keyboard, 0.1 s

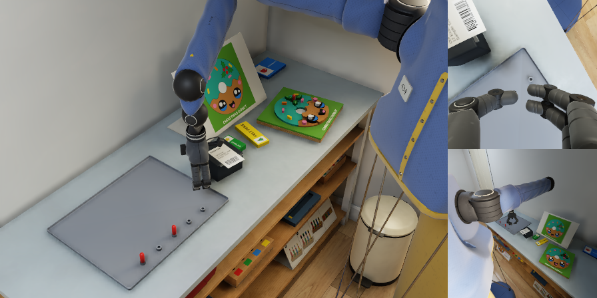R -69 1165 1283, 2 100 0, 23 -1 -97, 14, tips 0 -19 159, 15 17 160, -15 17 160. Camera 1276, 1 63 78, 100 -1 0

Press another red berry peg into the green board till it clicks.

> a15 f2 s24 x1
